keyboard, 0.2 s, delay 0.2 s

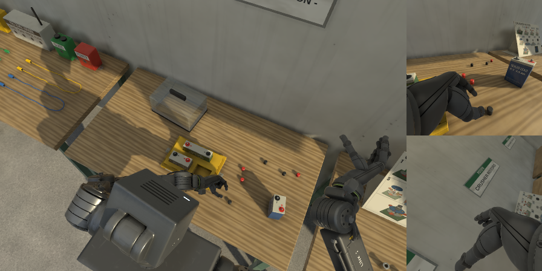R 385 586 331, 3 -13 99, 100 4 -2, 81, tips 13 -10 103, 18 89 104, 3 90 105, -11 90 102, -24 88 86. L 84 1126 387, 56 72 -41, -59 0 -81, 14, tips 13 -20 104, 13 -58 105, 5 -36 62, -8 -34 55, -18 -33 50. Base. Camera 1187, 0 86 50, 100 0 0

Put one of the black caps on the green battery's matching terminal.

L> z5 index -1 0 0 ring 0 0 -1
